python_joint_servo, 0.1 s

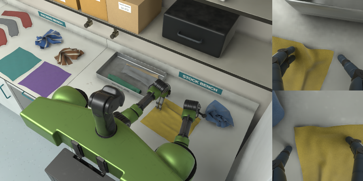R joints -14 26 74 -11 -61 -163, 681 -94 15, 0 1 -100, -100 3 0, 126, tips 0 -72 145, 12 74 145, -12 86 140. L joints -10 31 66 -10 -58 -165, 714 126 15, 0 1 -100, 100 5 0, 103, tips 0 59 145, 12 -61 145, -12 -62 146. Torso joints 696. Base. Camera -278 -325 1437, 53 36 -77, 55 -84 -1
right.servo_j([-0.236, 0.452, 1.296, -0.184, -1.070, -2.845])
right.gripper.move(0.126)
right.move_thumb(0.000, -0.072, 0.145)
right.move_index(0.012, 0.074, 0.145)
right.move_middle(-0.012, 0.086, 0.140)
left.servo_j([-0.176, 0.539, 1.157, -0.174, -1.015, -2.883])
left.gripper.move(0.103)
left.move_thumb(0.000, 0.059, 0.145)
left.move_index(0.012, -0.061, 0.145)
left.move_middle(-0.012, -0.062, 0.146)
torso.move(0.696)
base.move(0.000, 0.000, 0.000)

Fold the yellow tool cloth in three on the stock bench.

right.servo_j([-0.234, 0.466, 1.271, -0.183, -1.057, -2.845])
right.move_index(0.012, 0.071, 0.147)
right.move_middle(-0.012, 0.072, 0.146)
left.servo_j([-0.174, 0.554, 1.120, -0.175, -0.992, -2.881])
left.gripper.move(0.085)
left.move_thumb(0.000, 0.058, 0.146)
left.move_index(0.012, -0.054, 0.146)
left.move_middle(-0.012, -0.055, 0.147)
